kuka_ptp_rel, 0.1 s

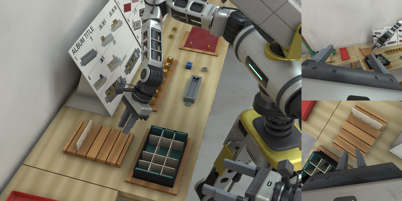R joints 96 49 -122 121 -133 55 79, 448 -175 87, 47 9 -88, 19 -98 0, 24. L joints 6 29 47 132 -78 88 -40, 356 286 357, 67 -73 -14, -74 -62 -28, 110. Torso joints 451. Base. Camera 687 748 1051, -25 -71 -66, -95 31 4

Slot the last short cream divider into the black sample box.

R: PTP_REL {A1 0.67, A2 0.11, A3 -0.79, A4 -3.17, A5 3.48, A6 -3.86, A7 -7.38}
